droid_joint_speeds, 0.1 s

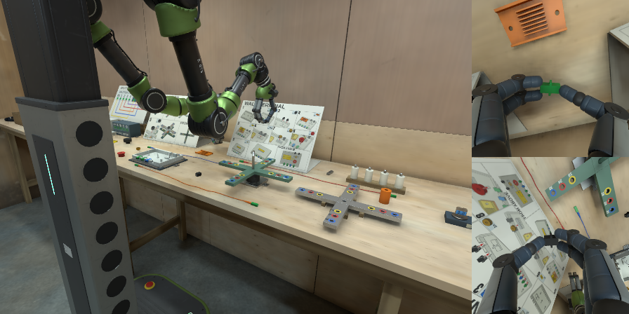R joints -4 14 114 -19 -92 -157, 567 -223 213, -1 0 -100, -90 43 0, 15, tips 0 -17 145, 12 15 146, -12 17 147. L joints -19 28 63 -41 -88 -93, 633 110 36, 1 2 -100, 39 92 2, 22, tips 0 21 129, 12 -19 130, -12 -18 130. Torso joints 687. Base. Camera -411 -757 412, 78 54 -32, 57 -82 0

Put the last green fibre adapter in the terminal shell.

[0.00, 0.00, 0.00, 0.00, 0.00, 0.00, 1.00, 0.000, 0.000, 0.000, 0.000, 0.000, 0.000, 0.000, 0.000, 0.000, 0.00, 0.00, 0.20, 0.00, -0.15, -0.13, 0.86, 0.000, 0.000, 0.000, 0.000, 0.000, 0.000, 0.000, 0.000, 0.000, 0.000, 0.000, 0.000, 0.00]
